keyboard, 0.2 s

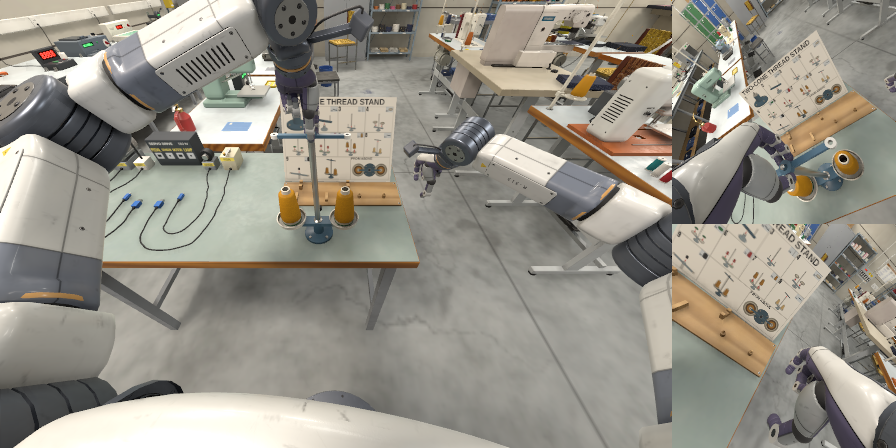R 245 417 523, 0 100 0, 0 0 100, 41, tips 15 8 117, 15 86 118, 6 44 74, -9 41 66, -22 39 59. L -53 224 462, 2 99 -12, 6 -12 -99, 14, tips 15 -32 124, 24 -61 125, 6 -62 125, -10 -43 56, -22 -42 51. Camera 558, 0 74 67, 100 0 0

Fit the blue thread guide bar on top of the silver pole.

L> x14 thumb -1 7 2 index 1 -3 0 middle 0 -3 1
